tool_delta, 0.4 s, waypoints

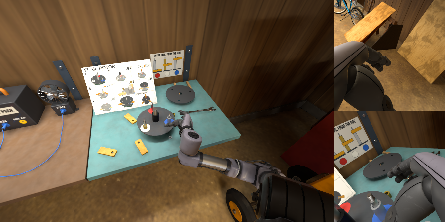R 38 553 495, -61 52 60, 68 -4 73, 96, tips 15 -11 123, 26 104 125, 5 105 125, -16 104 122, -39 97 106. L -563 332 -273, -82 57 3, 3 0 100, 96, tips 15 12 123, 26 -105 124, 5 -106 125, -16 -106 122, -40 -102 103. Base. Head -58 45. Camera 675, 0 71 71, 100 0 0

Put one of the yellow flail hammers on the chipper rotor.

R565457490505480491475t500514502i498482501m500483500r502483499l503490504 L500500500t500500500i500500500 B500500500
